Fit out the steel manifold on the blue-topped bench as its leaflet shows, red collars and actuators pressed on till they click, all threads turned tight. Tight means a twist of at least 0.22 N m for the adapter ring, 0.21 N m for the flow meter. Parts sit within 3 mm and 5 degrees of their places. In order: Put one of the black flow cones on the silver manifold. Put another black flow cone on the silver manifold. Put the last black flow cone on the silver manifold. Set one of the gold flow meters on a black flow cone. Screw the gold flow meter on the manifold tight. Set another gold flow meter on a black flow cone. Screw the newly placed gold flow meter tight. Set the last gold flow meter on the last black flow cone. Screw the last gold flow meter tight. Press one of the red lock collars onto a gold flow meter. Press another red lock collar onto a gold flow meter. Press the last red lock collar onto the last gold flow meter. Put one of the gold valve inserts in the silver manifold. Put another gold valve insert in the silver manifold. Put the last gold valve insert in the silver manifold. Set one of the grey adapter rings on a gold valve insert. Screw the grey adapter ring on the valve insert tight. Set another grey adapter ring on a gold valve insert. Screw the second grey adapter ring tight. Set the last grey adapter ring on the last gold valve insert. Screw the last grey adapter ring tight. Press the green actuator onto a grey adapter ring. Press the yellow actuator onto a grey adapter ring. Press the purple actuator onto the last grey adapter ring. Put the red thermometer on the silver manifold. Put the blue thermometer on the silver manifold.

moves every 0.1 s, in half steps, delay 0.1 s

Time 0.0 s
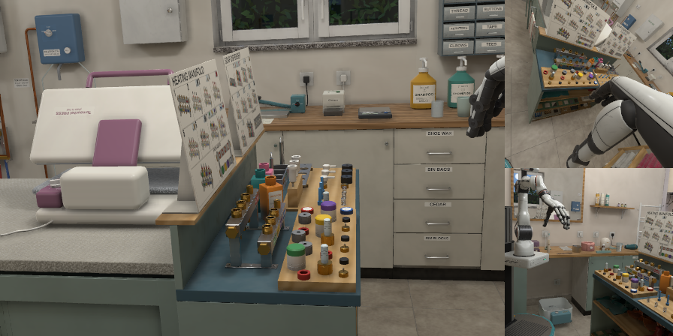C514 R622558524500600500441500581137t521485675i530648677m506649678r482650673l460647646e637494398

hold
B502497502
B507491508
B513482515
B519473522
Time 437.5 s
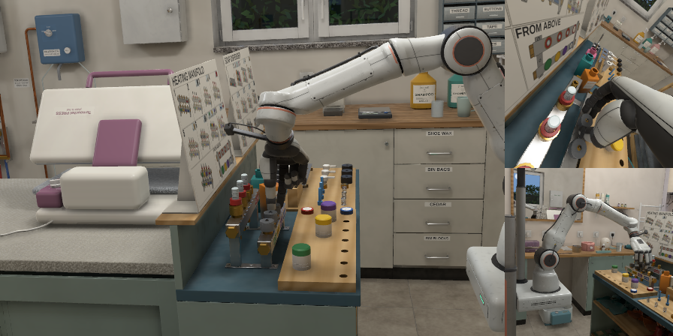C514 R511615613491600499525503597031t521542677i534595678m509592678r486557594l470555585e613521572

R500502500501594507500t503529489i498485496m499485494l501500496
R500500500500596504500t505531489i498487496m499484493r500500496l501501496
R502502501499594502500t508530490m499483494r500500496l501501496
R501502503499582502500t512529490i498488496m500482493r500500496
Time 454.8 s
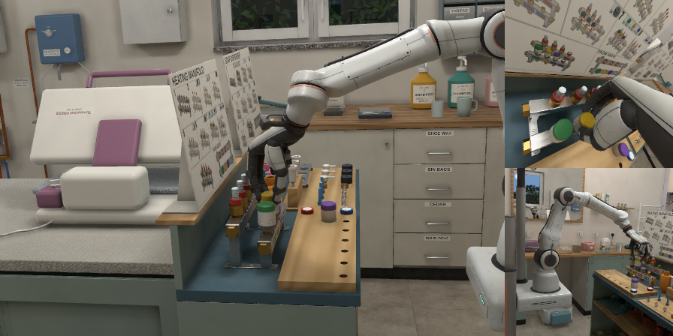C514 R508605598501600500441500581032t522540676i533594678m509594677r485561580l469560572e631513569

R503514499
R504518500
R504522500
R502528501
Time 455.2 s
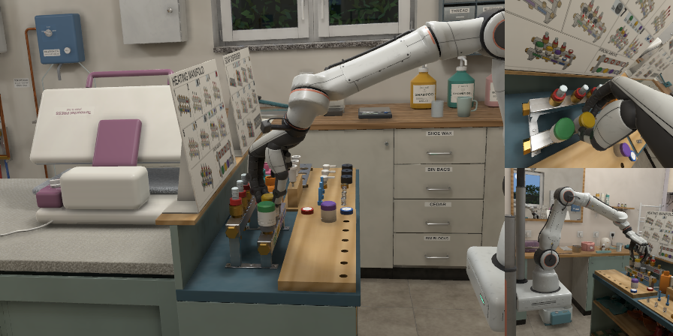C514 R508606598500600501441499581032t521540676i533593678m509594677r485561580l469560572e631513569

R502528501
R502528501
hold
R502526501
R502516501
R504506502
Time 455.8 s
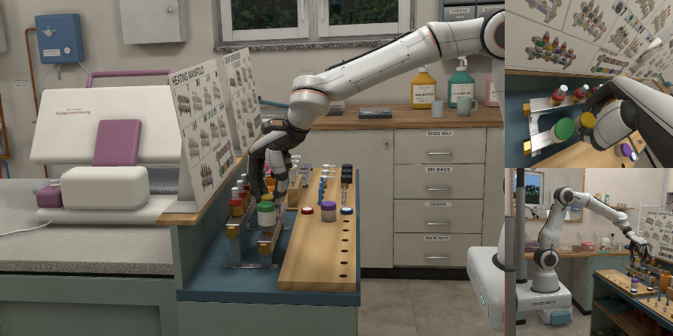C514 R508606598499600501441499581032t521540676i533593677m508594677r485561580l469560572e631514569

R502498501
R502490501
R502490501
R502490501
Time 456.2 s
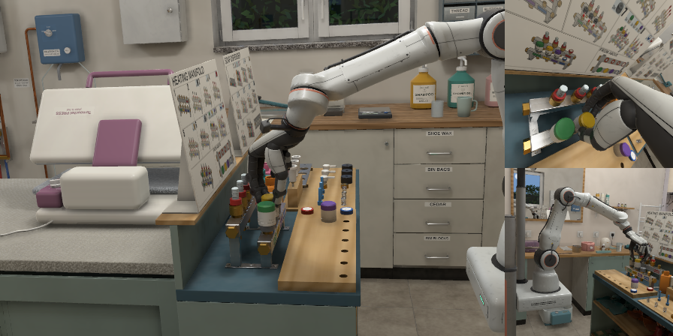C514 R508606598501600500441500581032t521540676i533593678m508594677r485561580l469560572e631514569

Rt503530490
hold
Rt502523493i499489497m500490496
R502494501t501508498i500496499m500496499
R502498501500498500500t500499500i500501500m500501500
Rt500499500
R504494502500498500500t500499500i499502500m500502500
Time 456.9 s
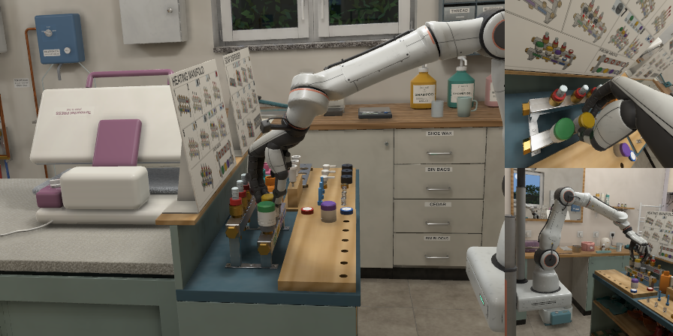C514 R508606598500600500441500580036t522538676i534595678m508595678r485561580l469560572e631513569

R510480506t500498500i500502500m500502500
R522470516t500494500i500506500m500506500r500499502l500499502
R547488539t500493500i500507500r500498506
R571516562t500495500i500505500r500498505l500498505
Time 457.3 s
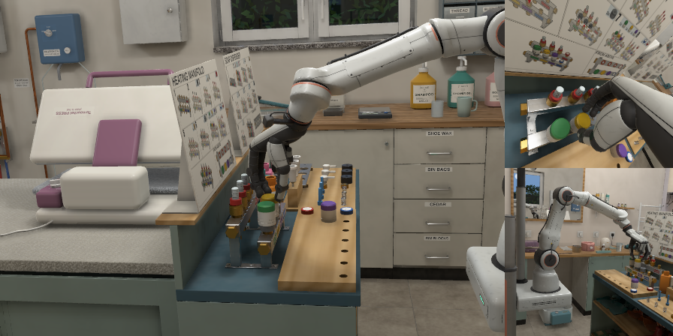C514 R511602601500600501440499580044t522534676i534599678m509600678r486560581l468559573e637512570

R585528577i500501500r500498509l501497508
R590528581498502499500l501499505
R590530579r500499507l500501504
R592530580r500500503l501500502
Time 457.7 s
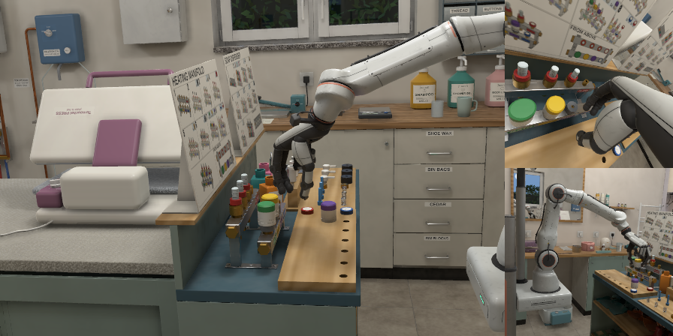C514 R529608617500600499440501580050t521531676i534602678m508602678r486557590l469557580e649510570

R584526574502502501500r500500503l501500502
R574526566
R551526543l500499502
R527526524
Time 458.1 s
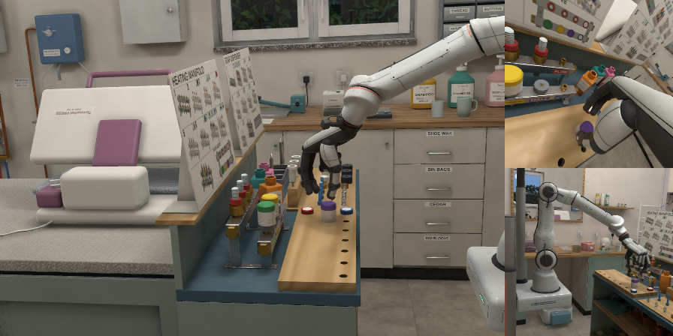C514 R545613631499600499441501581050t521531676i534602678m508602678r486557594l469557582e656510568

R511516509
R504504502501502498500l501499501
hold
hold
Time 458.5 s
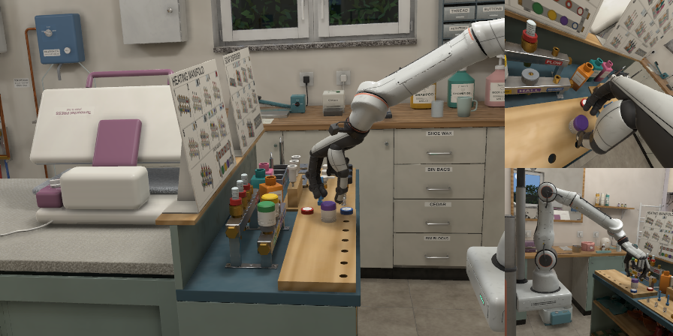C514 R548617634500600499442501581050t521531676i534602678m508602678r486557594l469555584e656510568

R500510500
R498520499
R499526497501500498500
R501522498
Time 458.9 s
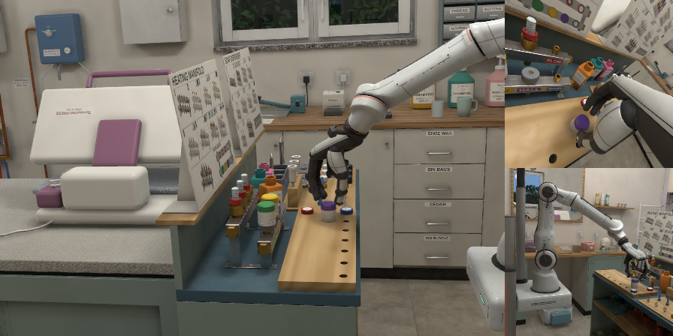C514 R548620634500600499442501581050t521531676i534602678m508602678r486557594l470555585e654510569

R500520500
R500518500
hold
R502502501
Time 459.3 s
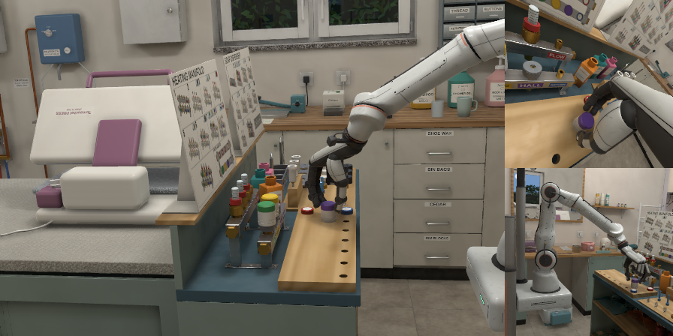C514 R548624634501600500441501581050t521531676i534602678m508602678r486557594l470555585e652510570

hold
hold
Rt500502500i500498500m500498500
R500498500502502501500t500508500i500492500m500492500
Rt500503500i500497500m500498500
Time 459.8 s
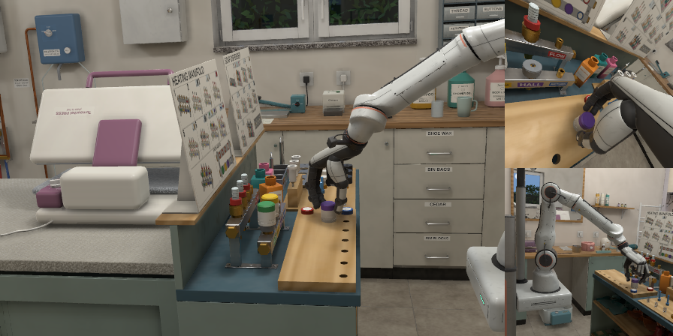C514 R548624634501600500442501581050t521531676i534601678m508602678r486557594l470555585e652510570

R503500499500502500500t500507499i500497499m500497499r500500498l500500499
Rt500500501i500498500m500498500r500500499l501500500
R500500500500502500500t500502500i500496500m500496500
R500498500500502500500t500502501r500500501
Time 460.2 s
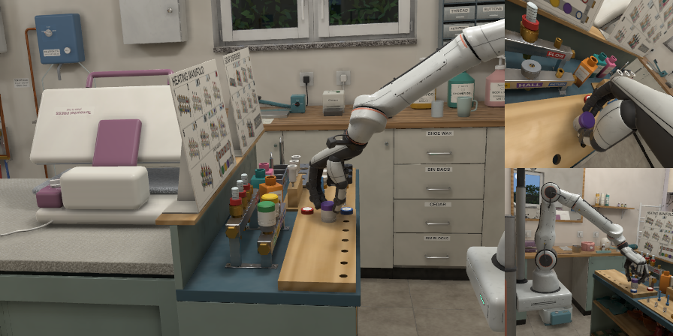C514 R548624634501600500443500582038t522537676i534596678m508596677r486557593l470555584e652510570

R500498500500502500500t500505500i500496500m501501500
R500498500500502500500t500507498m500498499r500500499
R500500500500502500500t501518495i499492498m500492497r500500496l500501497
R502498501t503527491i498487496m499486495l501500496
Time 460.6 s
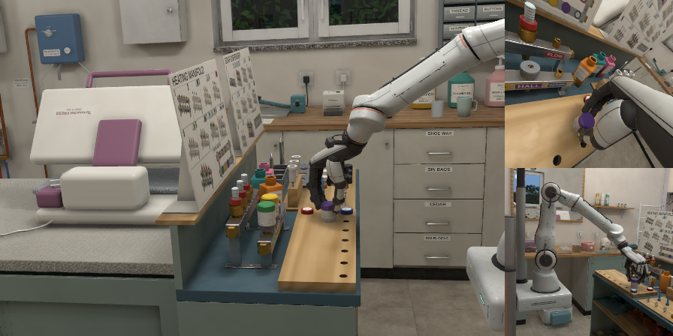C514 R548624634501600500444500583035t521539676i534594678m509595677r486557593l470555584e652510570

R501494498t503524493r500500496l501501496
R498480495t503524493i498487496r500500496l501501496
R491464485r500500496
R477452467500498500500m500488496r500501496l500501497
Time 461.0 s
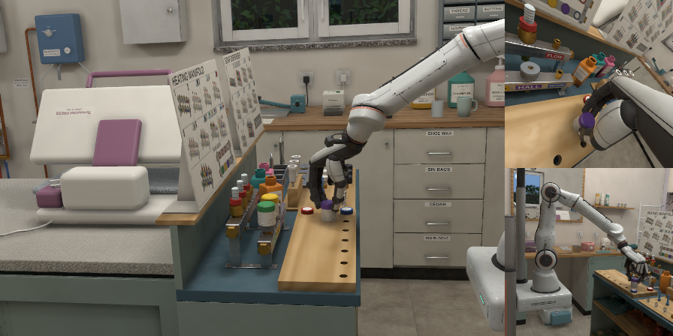C514 R547622633501600500445500583032t521540676i534593678m508594677r486557588l470557579e653510569

R461448449t502523493r500501496l500501497
R440444442500498500500t502523494r500501496l500501497
R424446444498496499500t502522494i498488497m500489497r500501496l500501497
R412452452498496499500l500501497
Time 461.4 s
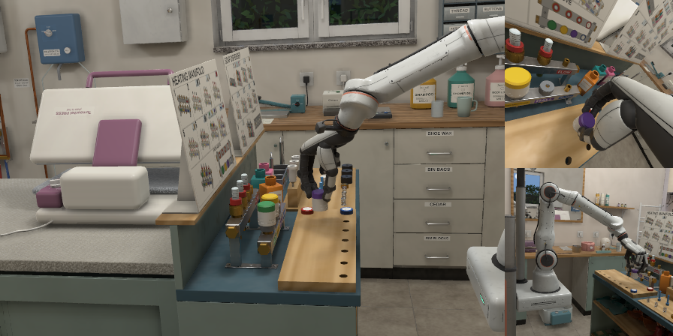C514 R537610623500600501444499583032t521540676i534593678m509594677r486558583l470558575e651510569

R403458462t502522494i498489497r499501497
R407464469497498501500t502521494m500490496r499502498l500501498
R419470475497496501500t502519495i499490497l500501499
R447486482r500502499
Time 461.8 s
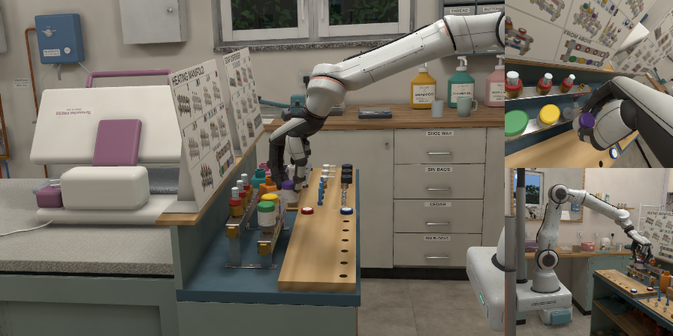C514 R519602615501600500443500582033t521540676i533593678m509594678r486559580l469559572e640512571

R470500489m500491497
R490504498t502519495
hold
hold
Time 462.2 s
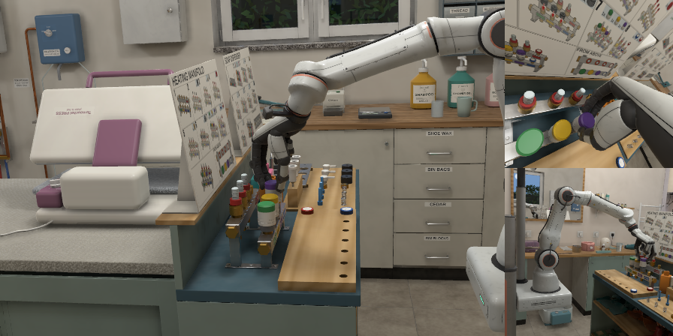C514 R511601613501600500441501581033t522539676i534593678m509594678r486561579l469560572e633513572

hold
R502502501504500502500t502522494i498489497m499489496
R502506501t503530490i497485495m499486494
R500508500t503531490i497484495m499485494
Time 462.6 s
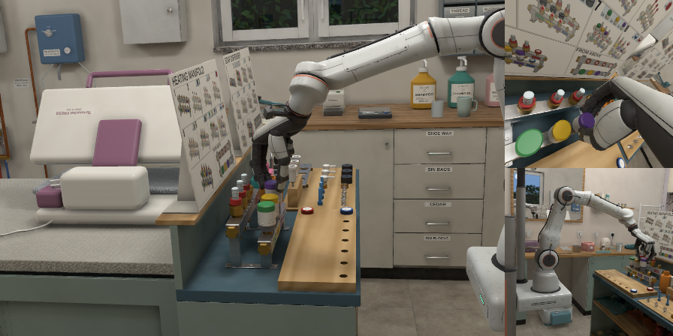C514 R511602613501600501441499581032t522540676i534593678m509593677r486561579l469560572e633513572

R502508501502500501500t503532490i498483495m499484494
R502510501
R502510501
R502508501
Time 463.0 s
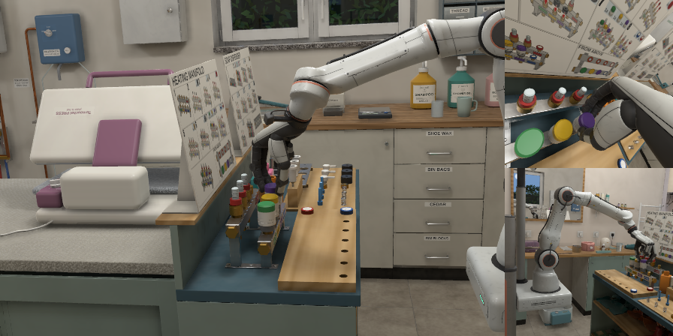C514 R510604613500600502441498581032t522540676i534592678m508593677r486561579l469560572e632513572

R504508502
R502512501500500500500
R502516501
R503524499
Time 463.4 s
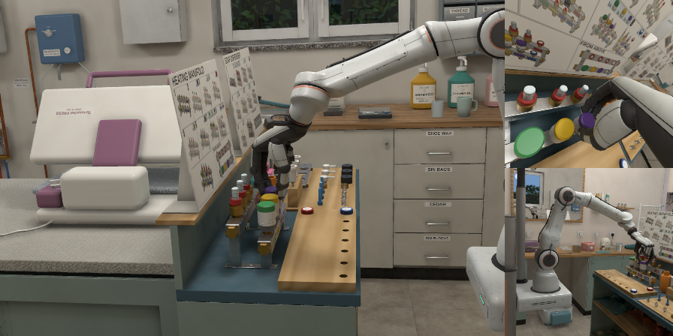C514 R510606613500600502441498581032t522540676i534592678m508593677r486561579l469560572e632513572

R502530501
R502530501
hold
hold
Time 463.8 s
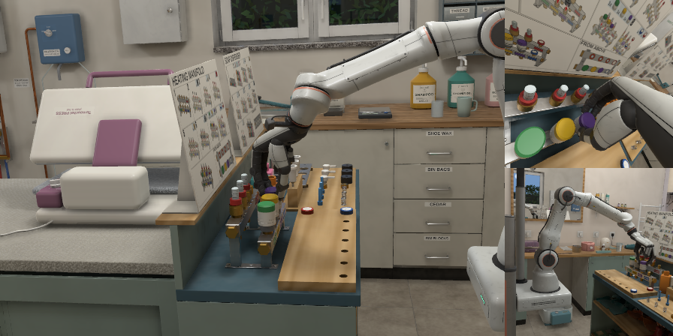C514 R510607613499600502441498581032t521540676i534592678m508592677r486561579l469560572e632513572

hold
R504518502
R504508502
R502500501
R502492501
R502490501
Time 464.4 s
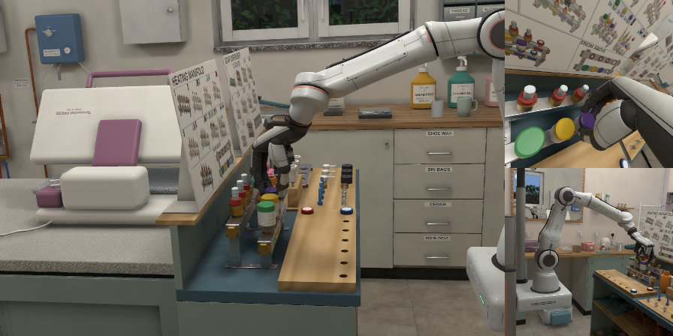C514 R510606613501600502442499581032t521540676i534592678m508593677r486561579l469560572e632513572

hold
hold
R502496501500498500500t501517496i499492498m500492498
R502498501t500501500i500500501m500499500
R502498501500498500500t500499500i500501500m500501500
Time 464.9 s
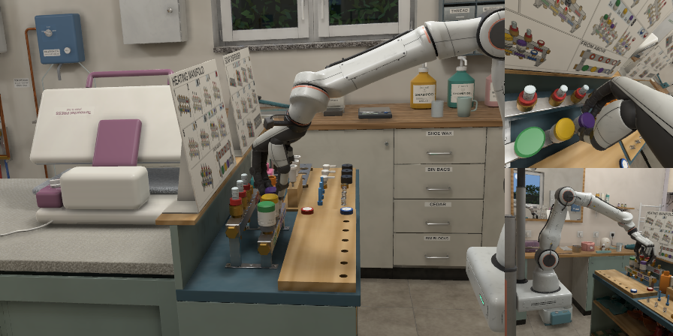C514 R510606613501600502441499581033t522539676i534592678m508593678r486561579l469560572e632513572

R503496499t500499500i500502500m500502500
R504482502t500499499i500502499m500502499
R508466508t500498499i500503499m500503499
R520464526500504500500t500497500
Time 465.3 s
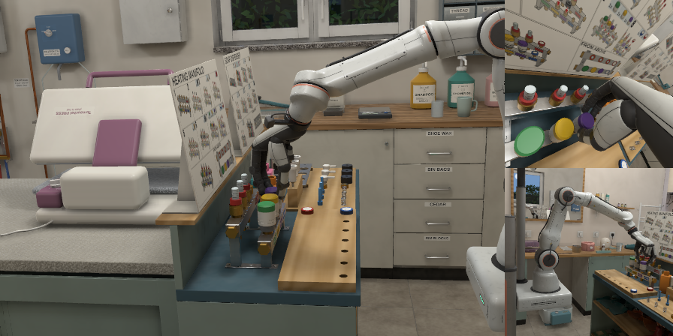C514 R510605613501600502440499580037t522537677i534595678m508595678r486561579l469560572e633513572

R530474543500510500500t500498500i500502500r500499502l500499502
R533484551499512502500m500501501r500499505l501498505
R533490546500510500500i499501501m501501501r500498505l502496506
R523506529500506500500r500498509l501499506
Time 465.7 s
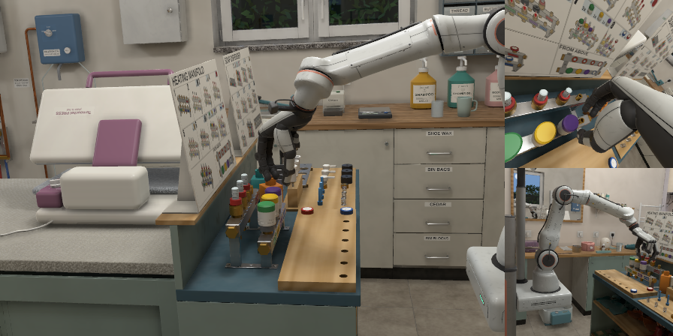C514 R516598622500600502446499584042t522534676i534597678m508598678r486559583l469558575e637512573

R508518512r500499506l500499503
R502514501r500500505l500500502
Rt500500501r500500503l500500502
Rr500500503l501500502
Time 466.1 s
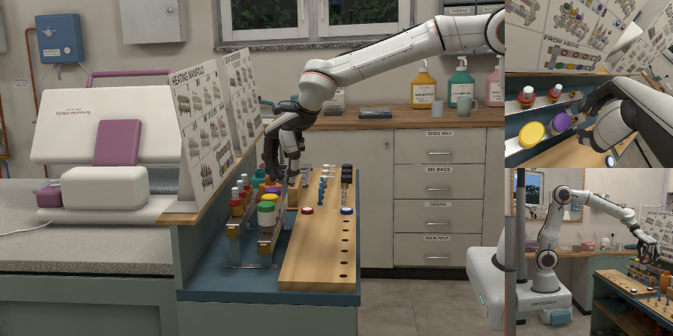C514 R518601625500600502447499585043t522534676i534598678m509598678r486558590l469556580e637512573

Rl500500502
R502500501i500501500r500499502l500500502
Rt500495501i500508502m499495497l500500502
Rt499480502i496524503m498476480
Rt500465501i492537501m499467457l501499501
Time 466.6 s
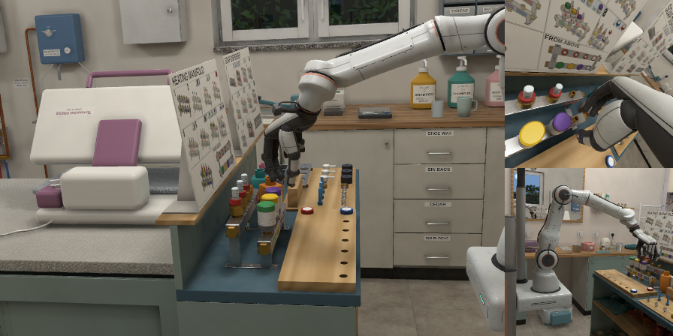C514 R518601625500600502447499585046t521532678i534603680m508595676r486557594l469556583e637512573

Rt500462499i493538497m501472442l501499501
Rt501472497i492526495m502490456
Rt500483496m501500475
Rm500499489
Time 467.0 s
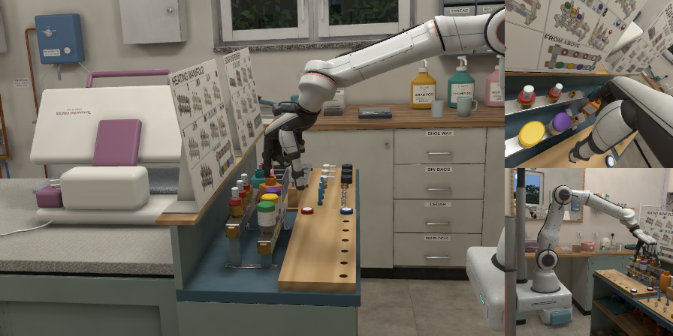C514 R518601625500600502447499585094t521490677i524646677m509563614r486557594l470555584e637512573

Rt500496499m500498494
hold
hold
hold
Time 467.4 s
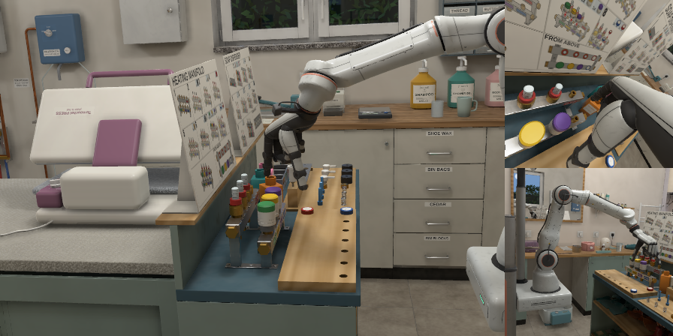C514 R518601625500600502447499585099t521484675i522646677m509562606r486557594l470555584e637512573

hold
R507502503500502500500t500506502i499498501
R514506508t500512501i499492501
R517506511500502500500t500515501i500489501
R516506509500502500500t500512500i500488500
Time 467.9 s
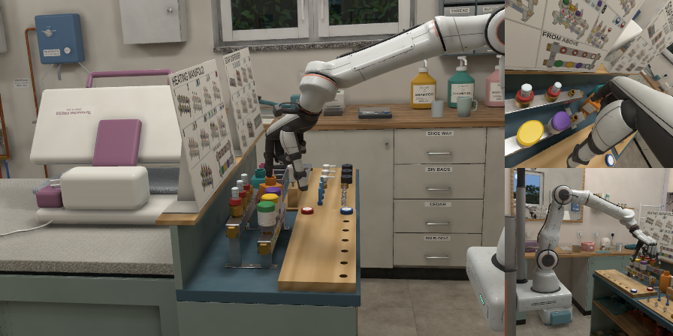C514 R519602626500600502448499585091t522490677i521643678m509562606r486557594l470555584e638512573

R516506509500502500500t500510500i500489500
R517508511500502500500t500512500i500488500
R522512516500504500500t500513500i500488500
R526518515500506500500t500511500i500488500
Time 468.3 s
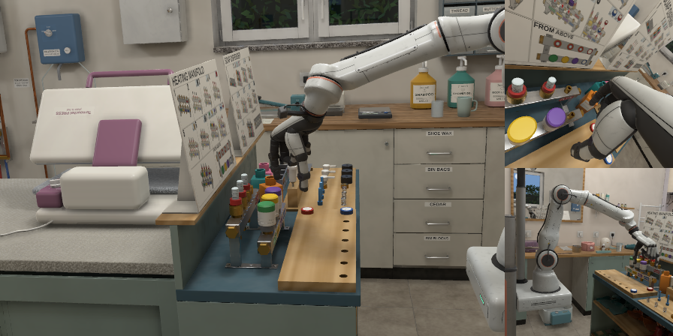C514 R523604628500600502450499586064t522508677i521625678m509562606r486557594l470555584e640512573

R528520516t500510500i500488496
R529520519502504501500t500509495i500488489
R529520519502506501500t500509489i502488481
R527520518500504500500t500509484i502489483
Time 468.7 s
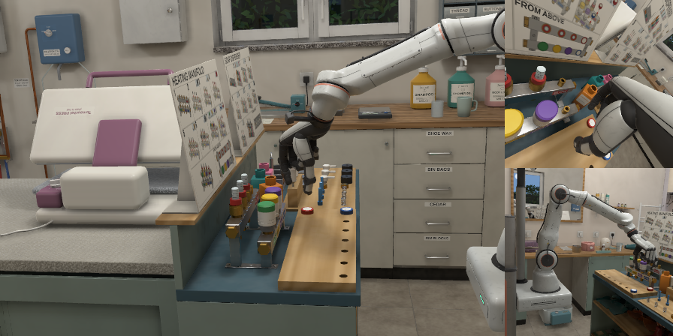C514 R529609632500600502453498588041t522522674i522607670m509562606r486557594l470555584e642511573

R521522522500504500500t500504490i501497491
R517524527500506500500t501504491i500497497
R515526526500508500500t502507493i500501504
R517526527500506500500t502512492i499501510m500500498r500501498l500500499
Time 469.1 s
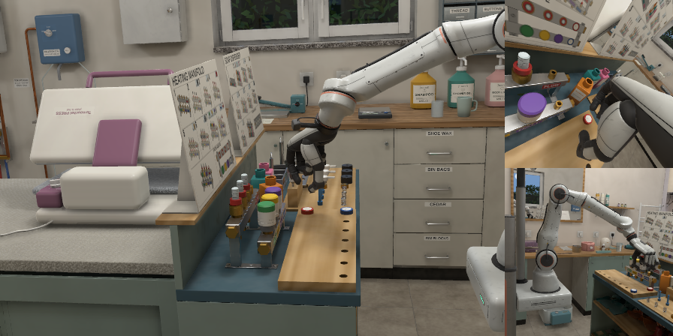C514 R533614637500600501456499590030t523530659i523600657m509562606r486557594l470555584e641511574

R517526527500506500500t500500498i500502502m500500499r499500500l500500501
R514526528502506501500t500500499i500499494
R508524527502506501500i501499492m500500501r500500501l500500501
R503522525i500498496
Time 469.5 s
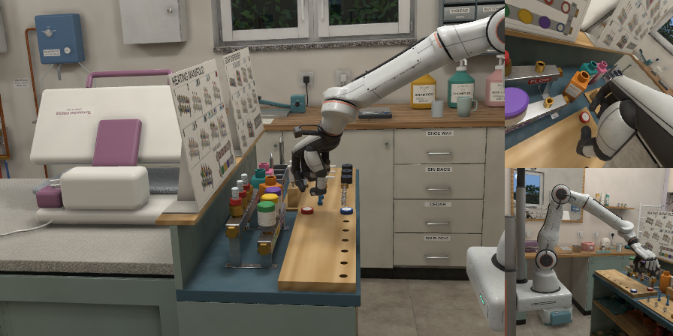C514 R536620643500600501461499592026t523534655i523600658m509562605r485557594l469555585e639512576

R501520524500504500500t501506498i501493497m500500499r500500498l501500498
R501520522500506500500t501500500i500498500m500501500r499500500l501500500
R499520523502506501500t500499501m500500501r500500501
R499520523502504501500m500500501r500500501
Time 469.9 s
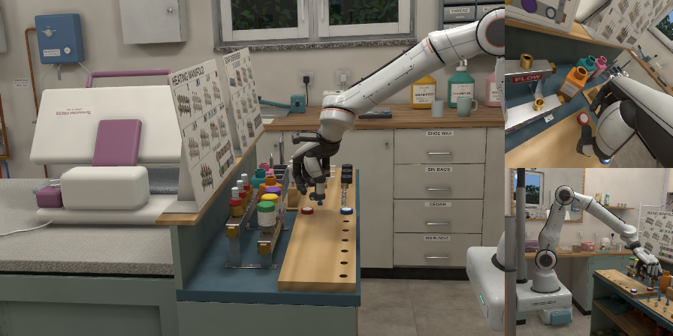C514 R536625648500600501464499593021t524537654i524597656m509562605r485557593l470555584e634513579

R502518516502504501500
R503512508
R502510505
R500510504
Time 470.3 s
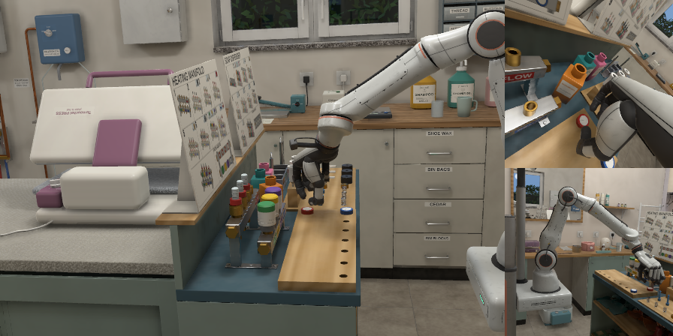C514 R536629652500600502466498594024t524535655i524598656m509562606r486557594l470555585e632514580

R500512504500502500500
R500510504
R501506503
hold
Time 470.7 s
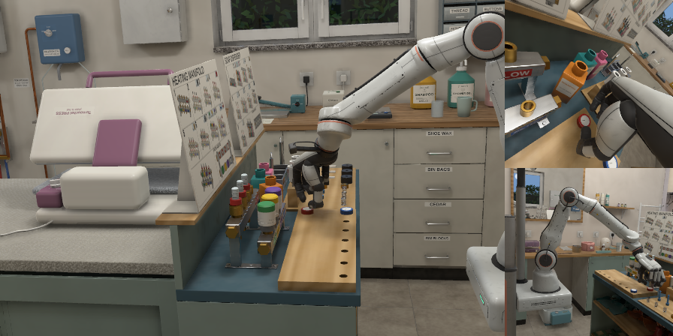C514 R535631653500600501467499594024t524535655i524598656m509562606r486557594l470555585e630515581

hold
hold
R503510499
R501524498
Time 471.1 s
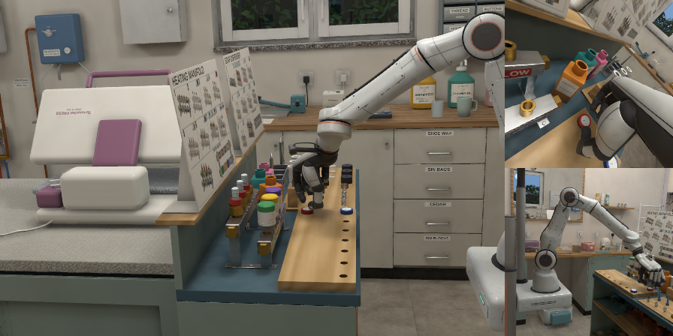C514 R536632653500600502467498594024t524535655i524598656m509562606r486557594l470555585e630515581

R501530498
R501524498
R503512499
R503504499
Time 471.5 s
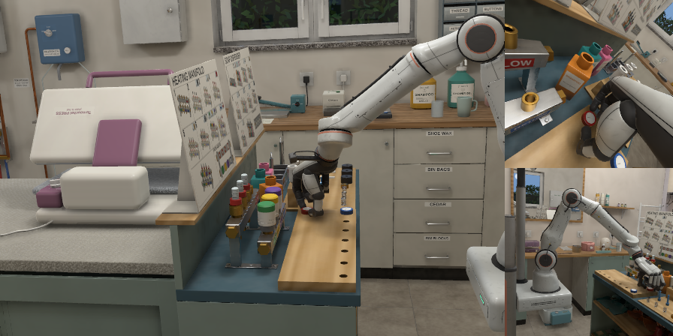C514 R535637653500600502467498594024t523535655i524598656m509562606r486557594l470555585e628516582

hold
hold
Rt501507500i500495500
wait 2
Ri500495500
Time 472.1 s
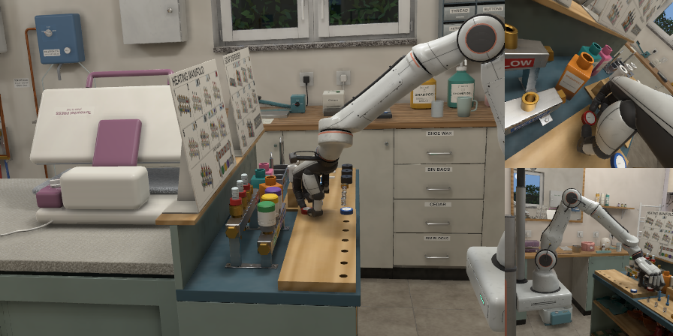C514 R535637653500600502467498594018t524540655i524595656m509562606r486557594l470555585e628516582

Rt500497500i500499500
Rt500503498i501494498m500500498r500500498l500500498
Rt501509496i502489496m500499495r500500496l501500496
Rt501514495i502486494r500500496
R503500499i502488495m500500495r500500496l501501496
